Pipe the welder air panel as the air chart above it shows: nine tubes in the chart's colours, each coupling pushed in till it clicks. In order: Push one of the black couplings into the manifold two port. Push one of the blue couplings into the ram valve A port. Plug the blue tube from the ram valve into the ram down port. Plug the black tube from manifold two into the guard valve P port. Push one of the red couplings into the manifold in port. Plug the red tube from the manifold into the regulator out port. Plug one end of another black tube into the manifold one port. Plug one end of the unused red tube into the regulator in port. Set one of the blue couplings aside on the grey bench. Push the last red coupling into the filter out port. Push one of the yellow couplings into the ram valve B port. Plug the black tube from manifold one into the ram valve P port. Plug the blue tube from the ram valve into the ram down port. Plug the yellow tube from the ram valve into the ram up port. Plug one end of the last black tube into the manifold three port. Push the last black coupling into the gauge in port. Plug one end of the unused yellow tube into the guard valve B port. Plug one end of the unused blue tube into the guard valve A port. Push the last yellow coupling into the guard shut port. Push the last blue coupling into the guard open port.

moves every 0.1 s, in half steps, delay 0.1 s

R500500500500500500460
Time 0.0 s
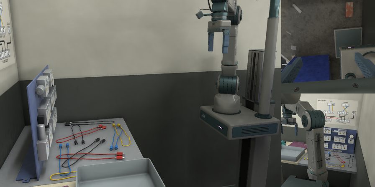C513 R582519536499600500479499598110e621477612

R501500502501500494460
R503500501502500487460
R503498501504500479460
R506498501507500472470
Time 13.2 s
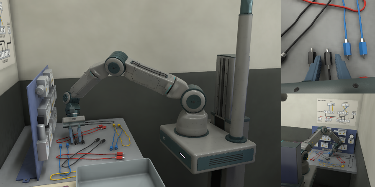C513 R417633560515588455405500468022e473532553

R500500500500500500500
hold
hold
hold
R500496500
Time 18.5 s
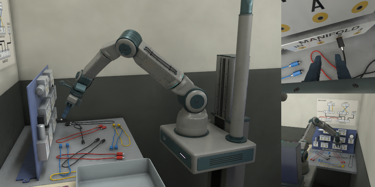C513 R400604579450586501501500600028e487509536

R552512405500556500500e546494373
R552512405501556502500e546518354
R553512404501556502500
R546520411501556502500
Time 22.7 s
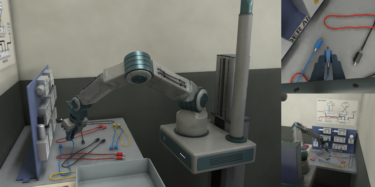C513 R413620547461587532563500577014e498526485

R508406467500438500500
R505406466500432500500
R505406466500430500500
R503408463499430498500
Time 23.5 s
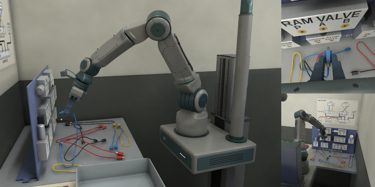C513 R414584533450586491481500598014e516491515

hold
hold
hold
hold
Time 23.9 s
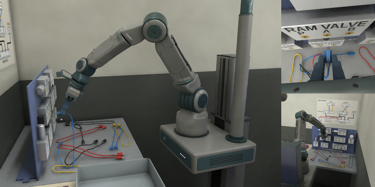C513 R411585532451586489478500598014e514493514

R500500500
hold
hold
hold
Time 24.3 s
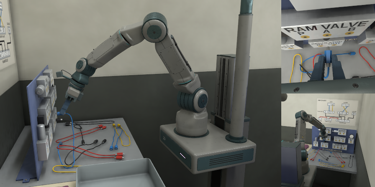C513 R411585532451586489478500598014e514493514

hold
hold
hold
hold
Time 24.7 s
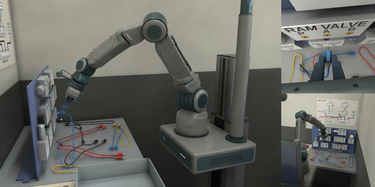C513 R411585532451586489478500598014e514493514

hold
hold
hold
hold
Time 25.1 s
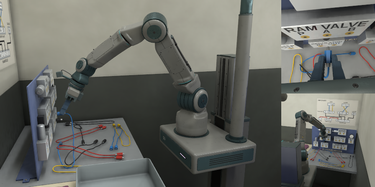C513 R411585532451586489478500598014e514493514

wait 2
R497500499499498498500
R489500497501494497500
R479500496501490494500
R472500496500492496500
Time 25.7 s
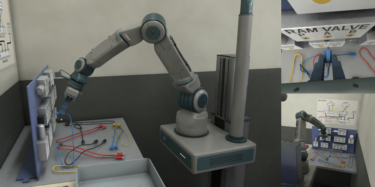C513 R409585531453587488475500597014e512494514

R469500496499496498500
R472500493500498500500
R476500491
R474498492
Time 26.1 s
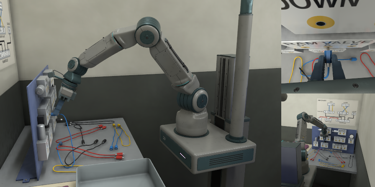C513 R404585531455588487472500596014e507497514

R471500492
R473500491
R482500494
R490500495
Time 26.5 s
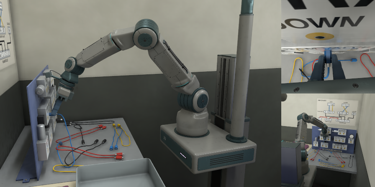C513 R402585530457589487472501596014e504500513

R498500497
R502498499
R504498500
hold
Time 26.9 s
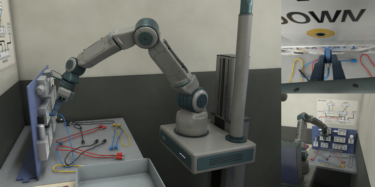C513 R402585530455588487472500596014e506498513

hold
R503498498
hold
R503498498500498500512
hold
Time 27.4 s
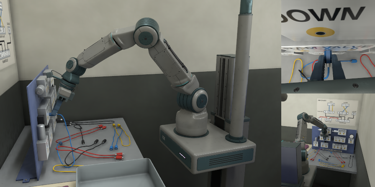C513 R402585530454588487472500596014e506498514

hold
hold
R503498501
R511480503
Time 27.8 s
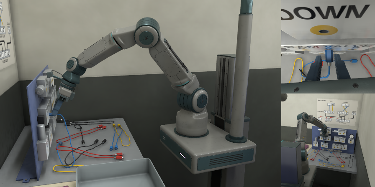C513 R403585530455588486472500596026e506498514

R521458508e531480500
R533434512500502500500
R542426514499506498500
R538448524494526490500
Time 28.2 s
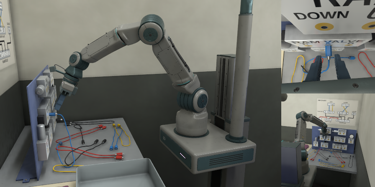C513 R407577531454588487472500596026e512494514

R532486532487548482500
R513528532480560479500
R500556531477566479500e455538469
R494568532475568482500e447544472
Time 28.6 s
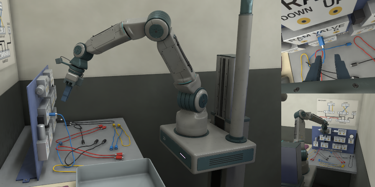C513 R414572537460591491502511599026e515492513

R493570528474568488500e451540481
R496566531471568495500e458532493
R496566531470568497500e461528498
R495566529469568500500e468526501
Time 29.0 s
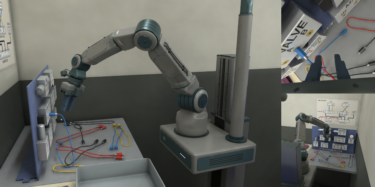C513 R412587544465593492551527582026e505501509

R493564528470568505500e472524503
R495564526473568510500e476520503
R495564526475568513500e479516501
R495562526477566516500e481518500
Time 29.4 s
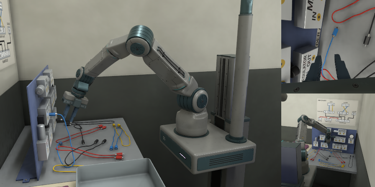C513 R411601550457590491582543539026e498506509

R495558526478564518500e482520497
R498548523483554515500
R498534515490540511500
R499518510497520507500
